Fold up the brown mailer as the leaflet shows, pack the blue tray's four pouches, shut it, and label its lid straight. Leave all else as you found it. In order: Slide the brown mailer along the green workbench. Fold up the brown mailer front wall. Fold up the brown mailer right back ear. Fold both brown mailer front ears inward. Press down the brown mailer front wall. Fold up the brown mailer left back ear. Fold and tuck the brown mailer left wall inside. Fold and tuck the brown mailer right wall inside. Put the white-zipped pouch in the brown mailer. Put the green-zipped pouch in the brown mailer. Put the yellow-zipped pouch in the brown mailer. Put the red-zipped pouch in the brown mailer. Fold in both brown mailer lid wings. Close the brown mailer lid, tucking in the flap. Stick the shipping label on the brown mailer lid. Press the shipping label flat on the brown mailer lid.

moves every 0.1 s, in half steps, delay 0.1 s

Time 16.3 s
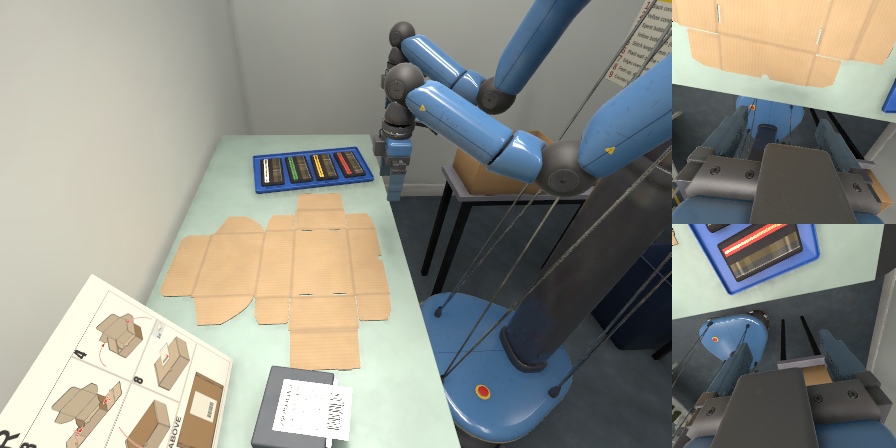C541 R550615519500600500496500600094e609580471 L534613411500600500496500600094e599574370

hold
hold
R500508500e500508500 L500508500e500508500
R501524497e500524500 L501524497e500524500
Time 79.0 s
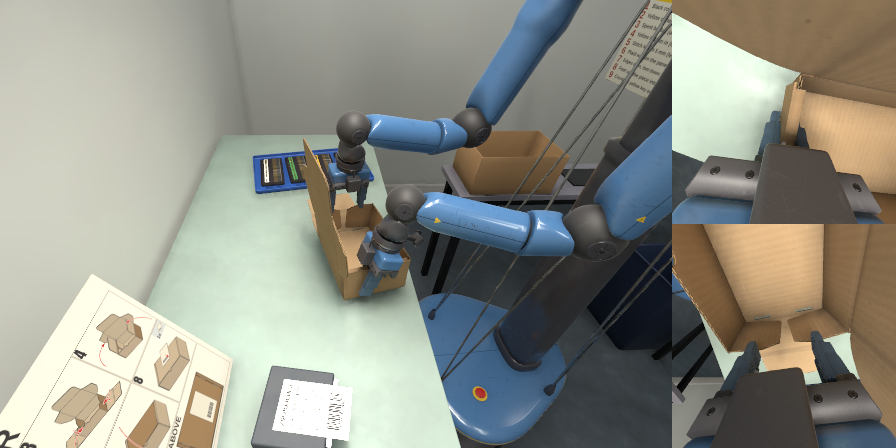C541 R509640425496600508404499473071e587591445 L518653366471595486473506596013e612596353

hold
L500502500502500500500
L500506500506500502500
L500510498508500504500
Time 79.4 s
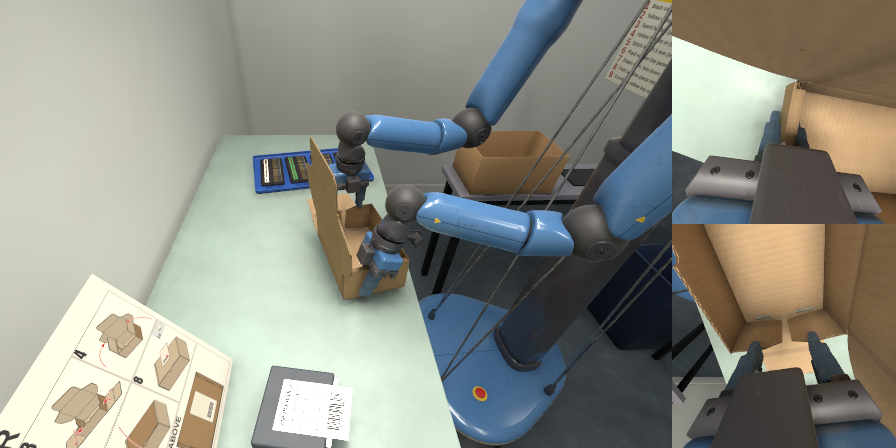C541 R510640425497600508404499473063e587591445 L518653366471595486473506596013e612596353

L500512496508500504500
L500514494506500502500
L500516496504500502500
L500516496
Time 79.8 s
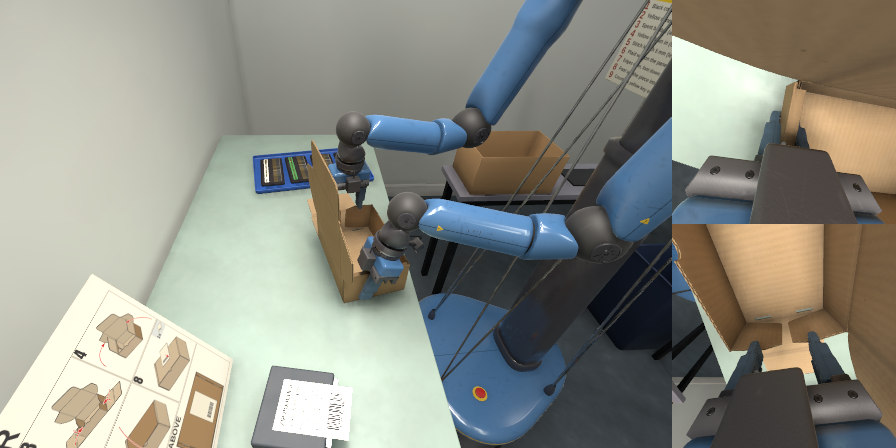C541 R510640425497600508404499473064e587591445 L518656366470595491473501596013e613596352

L500518496502500502500
L500524496
hold
hold
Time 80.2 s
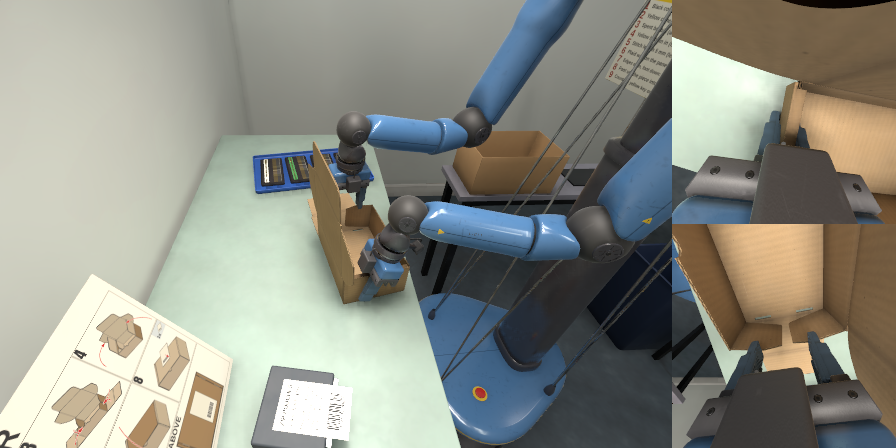C541 R510640425497600508404499473063e586591445 L518657366469595492473499596014e613596352

hold
hold
hold
R504506490 L500518496502500500490
R506498484 L498512498
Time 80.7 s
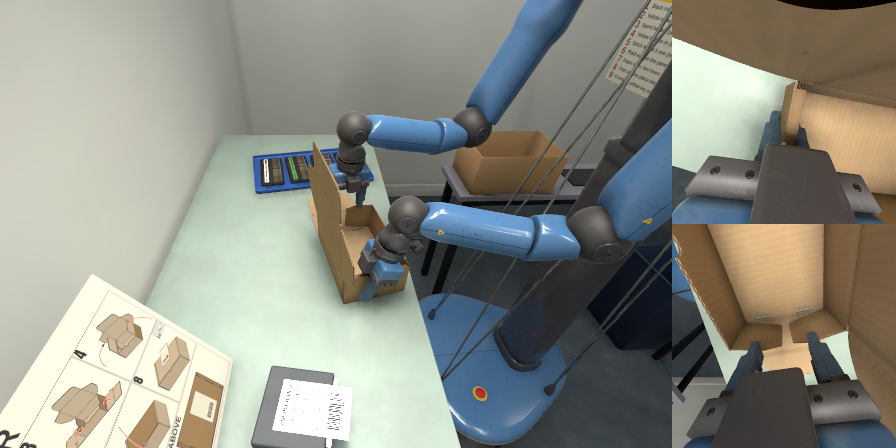C541 R510640425497600508404499473063e586591445 L518657366469595492473499596014e613596352

R504482486500500498500 L498508500
R500462494 L496504502
R498458498 L496502502500500500500
R500468500 L496502502500502500500
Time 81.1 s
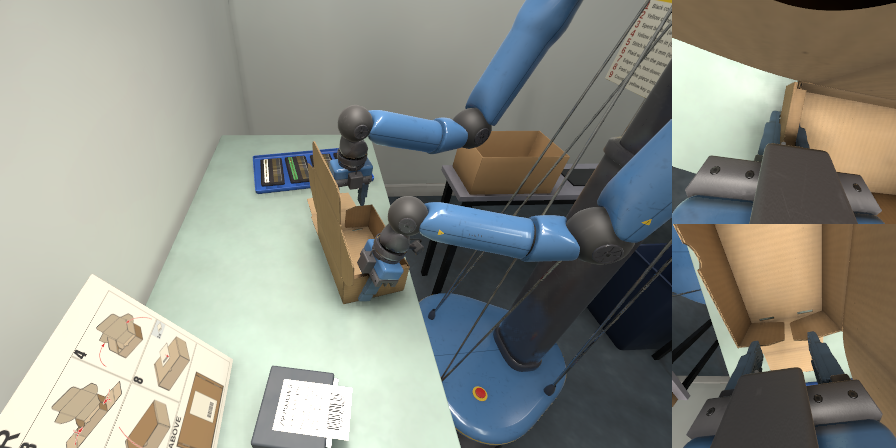C541 R511635423498600508404500473063e586591444 L517657366469595493473499596013e613596352

R500482500 L490502502500510500500
L482502502502518500500
L478502502502522502500
L476502502500524502500
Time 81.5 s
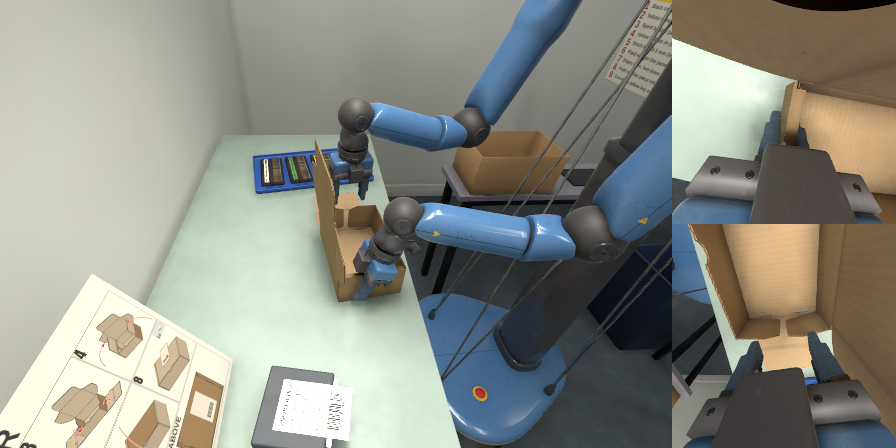C541 R511631423498600508404500473063e585591444 L515657366469595496482499598013e611596352

L474502502500524502500
L478502502500520502500
L488502500500512502500
hold
